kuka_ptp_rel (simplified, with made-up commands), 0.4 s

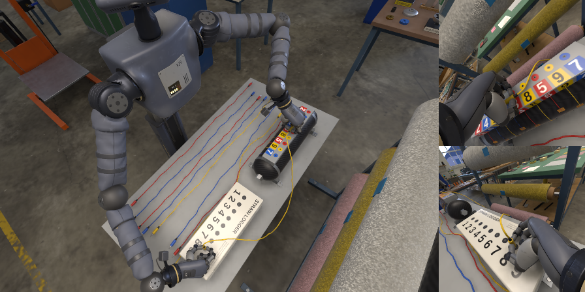R joints 21 40 -7 55 101 -80 -34, 499 -350 82, -29 71 -65, 93 38 1, 0, tips 17 36 106, 18 57 109, 7 45 63, -10 43 56, -22 41 51. L joints 69 60 -94 120 30 -66 75, 504 241 162, 3 7 -100, -100 0 -3, 2, tips 18 -34 108, 20 -55 108, 7 -45 62, -10 -43 56, -22 -42 51. Torso joints 817. Base. Camera 661 -359 978, -38 37 -85, 78 63 -8

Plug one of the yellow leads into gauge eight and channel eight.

R: PTP_REL {A1 0.10, A2 -0.10, A3 -0.05, A4 -0.35, A5 -0.03, A6 -0.01, A7 -0.26}
R: GRIP(0.0)
L: PTP_REL {A1 2.51, A2 -8.02, A3 -4.34, A4 -0.88, A5 -4.28, A6 -15.79, A7 -1.69}
L: GRIP(0.0)
L: SET_thumb({thumb_x -0.5, thumb_y 0.9, thumb_z 0.7})
L: SET_index({index_x -0.1, index_y -1.0, index_z 1.0})
L: SET_middle({middle_x 0.0, middle_y 0.0, middle_z 1.1})
SET_torso({t1 1.3})
